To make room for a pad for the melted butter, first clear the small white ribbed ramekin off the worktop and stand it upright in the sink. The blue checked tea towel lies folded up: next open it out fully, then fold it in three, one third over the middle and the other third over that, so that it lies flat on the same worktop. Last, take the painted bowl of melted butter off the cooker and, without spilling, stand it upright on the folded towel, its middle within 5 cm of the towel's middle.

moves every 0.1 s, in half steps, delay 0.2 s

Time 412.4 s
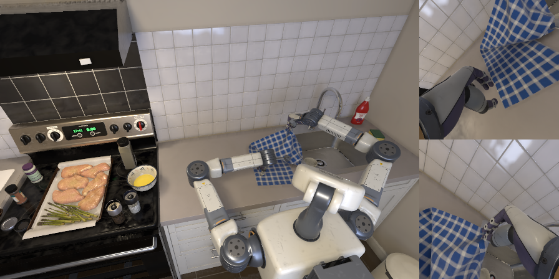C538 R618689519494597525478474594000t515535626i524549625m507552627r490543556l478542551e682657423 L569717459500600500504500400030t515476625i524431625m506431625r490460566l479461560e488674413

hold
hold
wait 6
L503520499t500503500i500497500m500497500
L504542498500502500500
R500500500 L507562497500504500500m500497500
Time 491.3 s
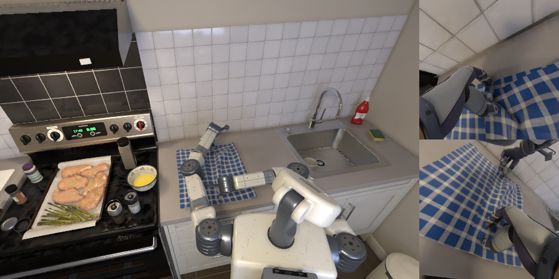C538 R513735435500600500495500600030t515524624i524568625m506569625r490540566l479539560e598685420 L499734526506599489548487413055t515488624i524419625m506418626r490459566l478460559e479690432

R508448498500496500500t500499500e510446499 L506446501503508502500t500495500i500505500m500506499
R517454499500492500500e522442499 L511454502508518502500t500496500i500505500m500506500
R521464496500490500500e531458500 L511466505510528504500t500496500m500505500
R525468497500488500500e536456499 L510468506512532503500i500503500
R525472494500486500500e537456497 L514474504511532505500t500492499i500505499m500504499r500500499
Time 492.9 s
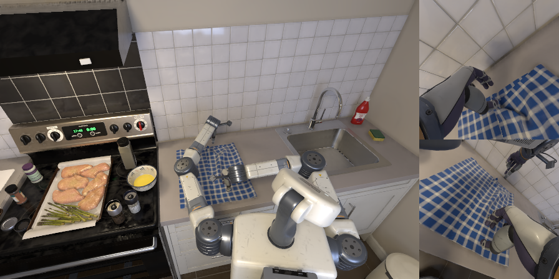C538 R521717433500600500482500598036t515521624i524572625m506572625r490540566l479539560e609668420 L503717528500600500518500402036t515478625i524428626m506428625r490460567l478460559e473685430

Le488456493
Le488450493
Le488450493
Le488450493
Le487448494
Le487448494
Le488450493
Le488450493
Le488450493
Le488450493
Le488450493
Le488450493
Le488450493
Le488450493
Le488450493
Le488450493
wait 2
R500496500 L500498500
R500488500e500488500 L500488500e498490499
R500472500e500472500 L500472500e497472498
R500456500e500456500 L500456500e498458499
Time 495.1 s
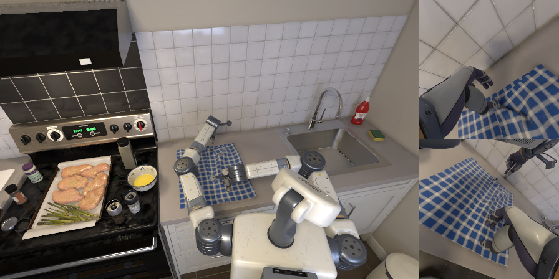C538 R521716433500600500482500598036t515521624i524572625m506572625r490540566l479539560e609667420 L503717528500600500519500402036t515478625i524428626m506428625r490460567l478460559e473684430

R500444500e500448500 L498444499e498450499
R500442500e500446500 L500442500e500448500
R500448500e500450500 L500448500e498450499
R500450500e500452500 L500452500e498450499
R500458500e500456500 L500458500e497456498
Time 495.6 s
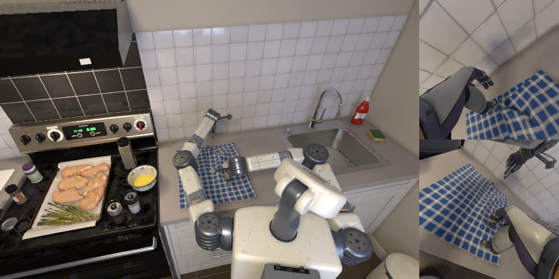C538 R521703433500600500482500598036t515521624i524572625m506572625r490540566l479539560e609655420 L503703528500600500518500402036t515478625i524428626m506428625r490460567l478460559e473672430

R500470500e499462502 L500468500e497464498
hold
hold
L499506502500500500500
hold
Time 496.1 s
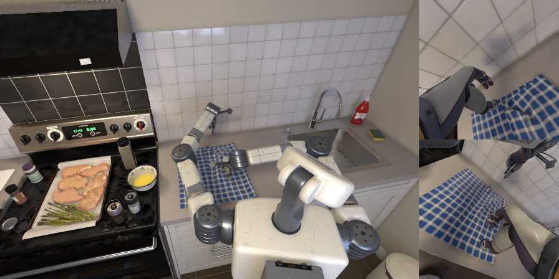C538 R521697433500600500482500598036t515521624i524572625m506572625r490540566l479539560e609648420 L503697528500600500518500402036t515478625i524428626m506428625r490460567l478460559e472665430

L500498500
hold
B499504500
B495515500
B490528500
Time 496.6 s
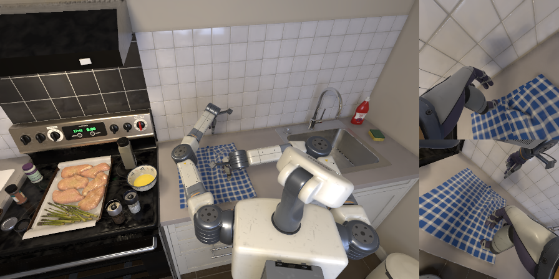C538 R521697433500600500482500598036t515521624i524572625m506572625r490540566l479539560e609648420 L503697528500600500518500402036t515478625i524428626m506428625r490460567l478460559e472665430

B486541500
B484551500
B481558500
B480560500
B480560499
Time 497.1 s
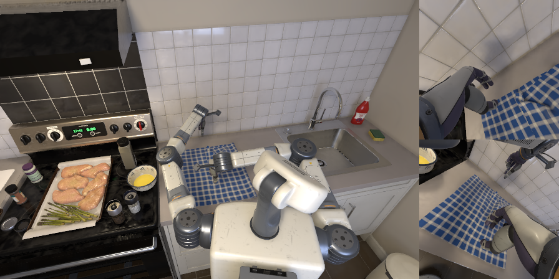C538 R498697429500600500482500598036t515521624i524572625m506572625r490540566l479539560e586648415 L480697524500600500519500402036t515478625i524428626m506428625r490460567l478460559e450665425

B481556499
B484548500
B488538500
B491526500
B495513500
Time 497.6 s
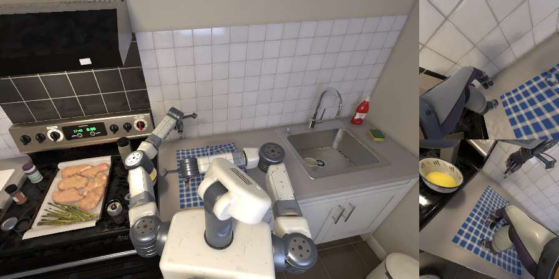C538 R471697423500600500482500598036t515521624i524572625m506572625r490540566l479539560e561648410 L452697518500600500518500402036t515478625i524428626m506428625r490460567l478460559e425665420

hold
hold
hold
hold
hold
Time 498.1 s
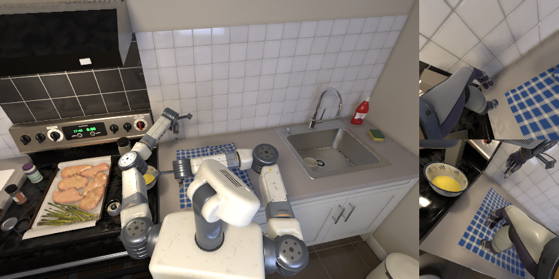C538 R467697422500600500482500598036t515521624i524572625m506572625r490540566l479539560e554648408 L449697517500600500518500402036t515478625i524428626m506428625r490460567l478460559e418665419

hold
hold
hold
hold
hold
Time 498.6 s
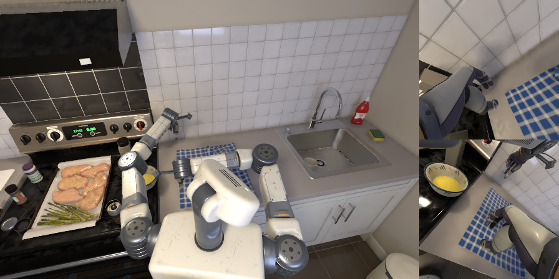C538 R466697422500600500482500598036t515521624i524572625m506572625r490540566l479539560e554648408 L448697517500600500518500402036t515478625i524428626m506428625r490460567l478460559e418665419

R498518499 L497518501
R496538500 L497538501
R496560500 L497560501
R495572501 L498570503
R495578501e496564507 L495580504
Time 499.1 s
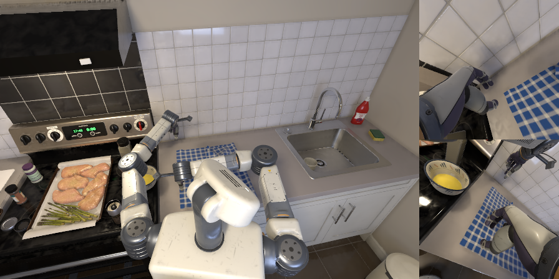C538 R466704422500600500482500598036t515521624i524572625m506572625r490540566l479539560e553652409 L448704517500600500518500402036t515478625i524428626m506428625r490460567l478460559e417668419

R493578500e494588506 L495580504
R494580499e493602500 L496580502
R494580499e494606494 L497578501
R496570500e499594490 L497568501
R496560500e498580487 L497560501
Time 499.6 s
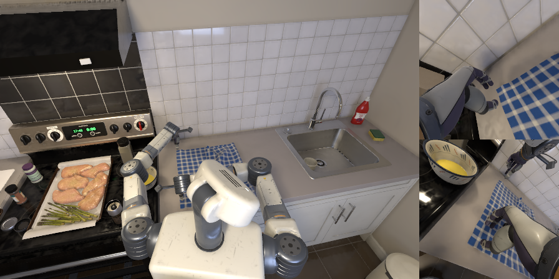C538 R464723422500600500482500598036t515521624i524572625m506572625r490540566l479539560e552673410 L447724518500600500518500402036t515478625i524428626m506428625r490460567l478460559e417677418

R498542499e500558488 L497542501
R498530499e499542490 L500530500
R500524500e501534491 L500522500
R500520500e500526493 L500520500
R500512500e500516496 L500512500
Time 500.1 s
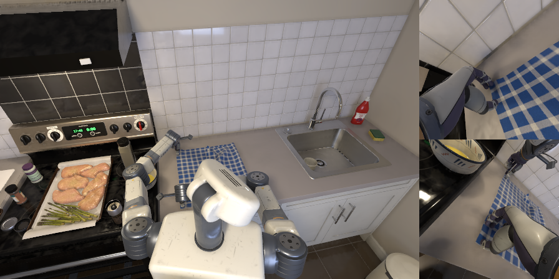C538 R464734422500600500482500598036t515521624i524572625m506572625r490540566l479539560e552687407 L447734518500600500518500402036t515478625i524428626m506428625r490460567l478460559e418682417

hold
L500504500
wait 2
R501504503t500506500i500497500m500496500 L500504500t500494500i500506500m500505500
R500504504 L499504497
R499504506i500497500m500496500 L500506496i500506500m500505500
R499504506t500505500i500497500m500496500 L499506495t500495500i500506500m500505500
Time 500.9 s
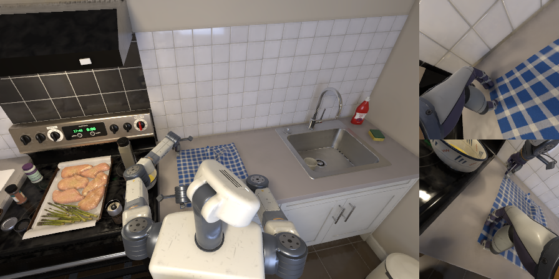C538 R464735422500600500482500598033t515523624i524570625m506571625r490540566l479539560e552689406 L447735518500600500518500402032t515476625i524430626m506430625r490460567l478460559e418683417

R499504506t501505500i500497500m500496500 Lt500495500i500506500m500505500
R499504506i500497500m500496500 L499506497t500495500i500506500m500505500
R500504507t501505500i500497501m500495500 L500506496t500495500i500506500m500505500
R500504507t500504500i500497501 L499506495t500494500i500506500m500505500
R500504507t500505500i500496500m500495500 L498506496t500494500i500506500m500505500
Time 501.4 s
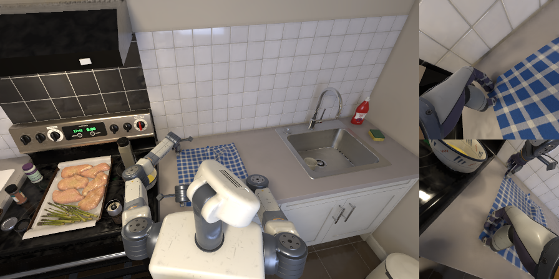C538 R463735423500600500482500598022t515529624i524566625m506565625r490540566l479539560e551689406 L447735517500600500518500402018t515471625i524438626m506437625r490460567l478460559e417683417

R499504506t500505500i500494500m500495500 L499506497t500494500i500506500m500505500
R499506506t500505500i500494500m500495500 L499506497t500493500i500507500m500505500
R500506507t500505500i500495500m500495500 L500506496t500492499i500507499m500505500
R499506506t500505500i500494500m500495500 L499506495t500491499i500507498m500505500
R499506506t500505500i500494500m500495500 Lt500494499m500506499
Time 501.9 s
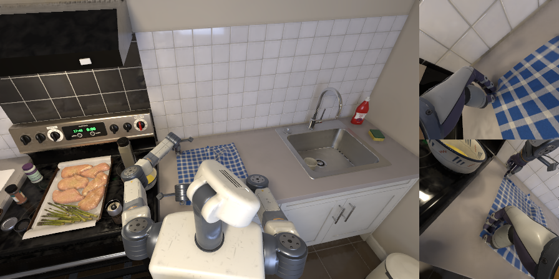C538 R463735424500600501482499598009t515536625i524560626m506558625r490540566l479539560e551689406 L447735515500600500518500402004t515464625i524447626m506445626r490460567l478460559e416683416

R499506506t500505500i500493500m500495500 L498506496t500496498m500507499
R499506506t500507499i500493499m500494499 Lt501492497i498502499m500503498r500500499
R499506506t500503499i500493498m500494499 L499506495t502487496i497504499m499504497r500500498l501500499
Rt501506498i499496499m500498499 L500506496t502484495i498505498m499504497r500500497l501500497
R500506504t501511496i498495498m500496497r500500499l500500499 Lt502485496r500500497
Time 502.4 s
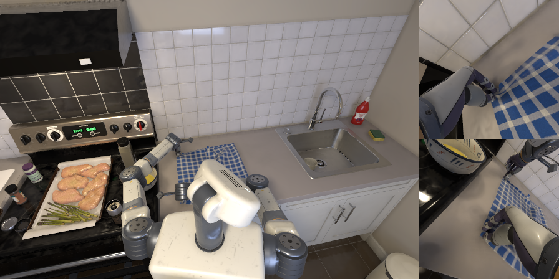C538 R463735426500600501482499598000t514538626i525552626m506553626r490540566l479539560e551689406 L447735514500600500518500402000t514463625i525450625m507449626r490460566l478460559e414684415

Rt502515495i497494498m499495497r500500497l501500497 Li498506498r500500497
R501506503i498494498 Lr500500497l500500498
Rr500500497 Lt502487496r500500497l500500498
Rt502514496r500500497l501501497 Lr500500497l500499498
Lr500500497l500499498
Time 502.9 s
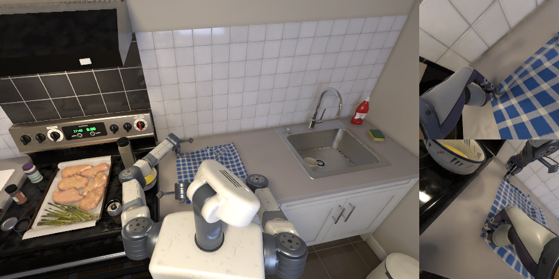C538 R463735426500600501482499598000t514538625i524550626m506552626r490540563l479539557e551689406 L448735514500600500518500402000t514461625i524450626m506448626r491460562l479460556e414684415

R502502501500496500500r500500497 L497502501499504502500t502486496l500499498
R505490503500482500500t502515495i498494498m500494497r500501497l500500498 L503490499500518507500t503486495r500499497l500499498
R507474507500466500500l500500498 L507474500500534512500l500499498
R507460507500456500500r500501497l500500498 L513460498502544515500e487474502
R510456504500450500500l500501498 L514456497501550517500r499499499
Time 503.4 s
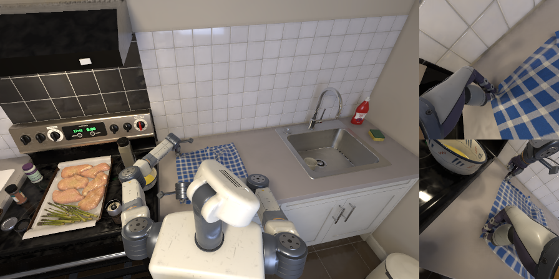C538 R463735426500600500477500597000t514538625i524550626m506552626r490540560l479540554e553688407 L448735513498600500513500401000t513461625i524450626m506448626r491460558l479459553e414683415

R510458504500448500500r500501498 L512458496503552518500l500500499
R509464505499448502500 L511464497501552517500r499498499
R509468505501450505500r500501499l500501499e547478500 L512468500502552520500
R511472505504452509500r499501499 L512472500503552523500
R512476503504452512500 L513476498504550524500
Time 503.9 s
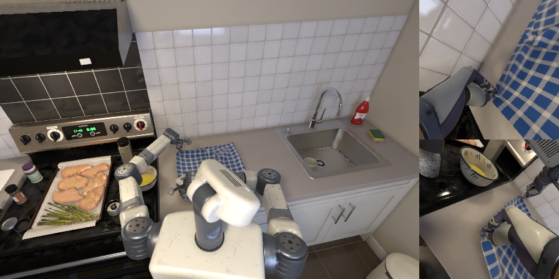C538 R465724428499600500436499577000t514539625i524550626m506552626r490542557l479541551e566681408 L450724513483598506467500406000t514461625i524450626m506448625r490458556l478458551e411677415

R511480502503450514500 L512478496505550522500
R511482502503452514500r500501500 L509482496505550522500
R510484504503452514500 L508484498505550522500
R510486504503452514500 L508486498504550524500
R510486504503450514500 L508486498504550524500
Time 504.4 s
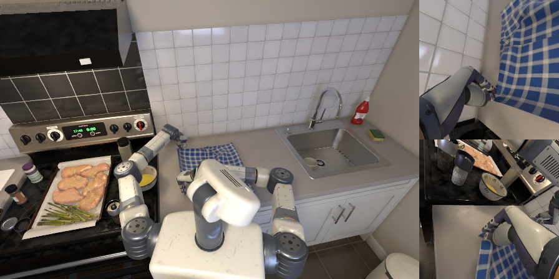C538 R468718429488599501411489544000t514539625i524550626m506552626r490543556l478542551e578680406 L453718513469593521430493429000t514461625i524450626m506449625r490457556l478458551e411675415

R511486502503450514500 L508486498504550524500e503484502
R511486502503452514500 L508488498505550522500
R508488502504458512500 L505488499505544519500
R506490501504466509500 L504492498502534515500
R503494499501480505500 L501494498501520510500
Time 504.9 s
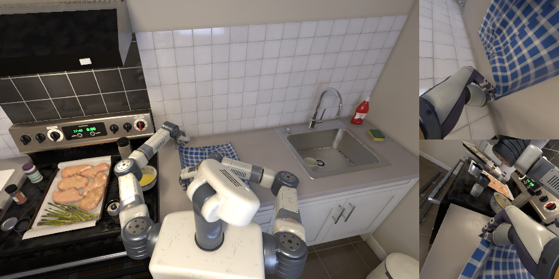C538 R470714429477597497403477503000t514539625i524550626m506552626r490543556l478542551e580685404 L455715513465585539409479463000t514461625i524449626m506449625r490457556l478458551e412672416

L500498500
L499500502i498507497
hold
hold
Lt501486496 B501498500
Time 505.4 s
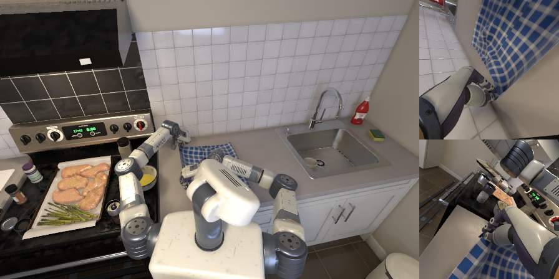C538 R470713429474596495404474491000t514539625i524550626m506552626r490543556l478542551e579687404 L455713513465582544407474474000t515461625i524449626m506449625r490457556l478458551e413672416

B503491500
B507478500
L504500500500500500500 B512464500
B517452500
B519444500
